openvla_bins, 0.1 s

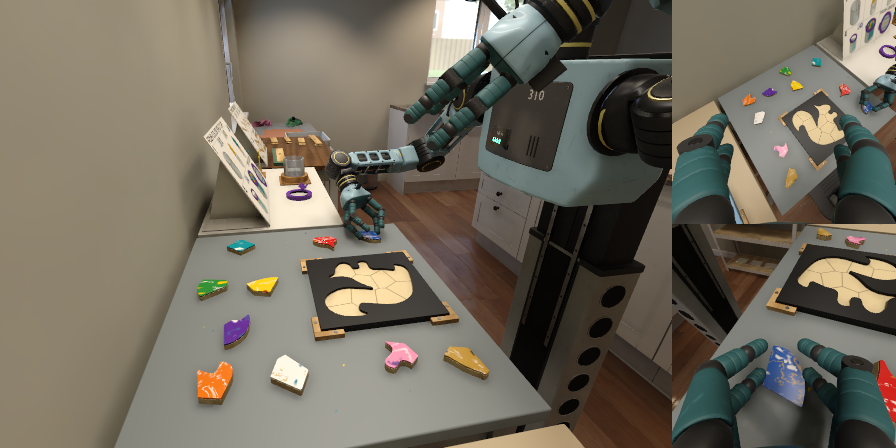R 93 14 930, 40 84 -37, -86 20 -47, 30, tips 19 -24 130, 19 22 130, -19 29 131, -19 -29 131. L 122 -124 412, -63 56 54, 42 -34 84, 112, tips 19 66 131, 19 -66 131, -19 -66 131, -19 66 131. Base. Camera 422, 1 -91 -41

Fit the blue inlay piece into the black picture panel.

128 128 128 128 128 128 81 128 128 128 128 128 128 128 128 128 128 129 128 128 128 128 128 128 128 255 128 128 128 128 128 128 128 128 128 128 128 128 128 128 128
